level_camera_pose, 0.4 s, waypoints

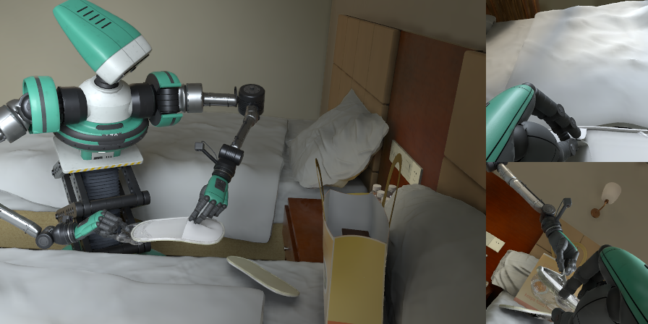R -319 707 1305, 91 41 8, 41 -91 -1, 5, tips 15 30 124, 16 56 126, 7 44 74, -10 40 66, -22 39 59. L -107 632 1269, -52 85 -12, -17 3 99, 0, tips 13 -40 124, 23 -52 126, 6 -54 125, -10 -43 56, -22 -42 51. Camera 819, 2 34 94, 100 -5 0
R420677576591541508541409499005t500500500i500500500m500500500r500500500l500500500 L473658567448585488483503599000t500500500i500500500m500500500r500500500l500500500

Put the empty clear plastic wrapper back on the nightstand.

R420678576591541508541409499000t500508500i501491498m500500499l501500499 L473658567448585488483504599000t504481492i498510496m499509495
